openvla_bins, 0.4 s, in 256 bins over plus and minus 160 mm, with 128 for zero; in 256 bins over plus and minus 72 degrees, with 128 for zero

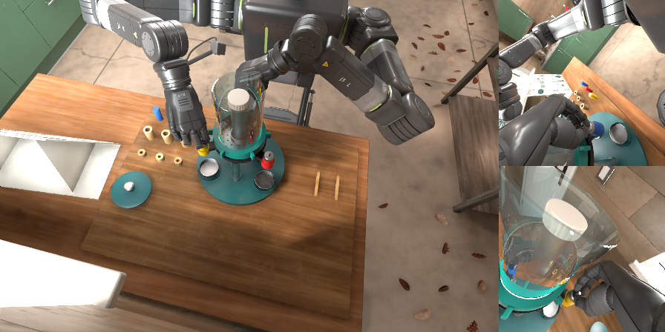R -119 -68 648, 0 47 88, 31 84 -45, 4, tips 15 37 124, 24 56 125, 7 56 125, -10 40 66, -21 39 60. L 3 -178 704, -9 60 79, 94 31 -12, 0, tips 16 -43 123, 23 -52 124, 5 -47 121, -10 -41 57, -22 -41 52. Base. Camera 755, 1 -45 -89

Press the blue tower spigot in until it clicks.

128 128 128 128 128 128 6 128 128 128 128 128 128 128 128 128 128 128 128 128 128 128 129 126 126 129 128 128 0 128 130 129 129 127 129 128 128 128 128 127 128 128 127 127 128 128 128
